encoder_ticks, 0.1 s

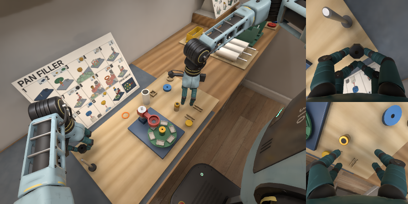R joints 95 47 -113 118 -97 72 -52, 395 -155 87, 0 0 -100, 55 -84 0, 77, tips 19 -45 131, 19 48 132, -19 46 131, -19 -46 131. L joints 64 40 -69 69 -110 87 77, 566 288 66, 0 1 -100, 63 78 0, 25, tips 18 20 130, 19 -21 131, -19 -3 130, -19 7 130. Torso joints 713. Base. Camera 204 262 608, 43 -43 -79, -74 -67 -3
3123,2586,768,3396,950,2864,1461,77,19,-45,131,19,48,132,-19,46,131,-19,-46,131,2781,2507,1268,2834,799,3038,2923,25,18,20,130,19,-21,131,-19,-3,130,-19,7,130,713,0,0,2048

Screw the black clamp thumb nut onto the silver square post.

3124,2586,768,3396,949,2864,1461,56,19,-33,131,19,38,132,-19,35,131,-19,-35,131,2822,2505,1291,2915,819,3123,3082,10,18,-1,122,19,12,114,-19,26,109,-19,-23,110,713,0,0,2048
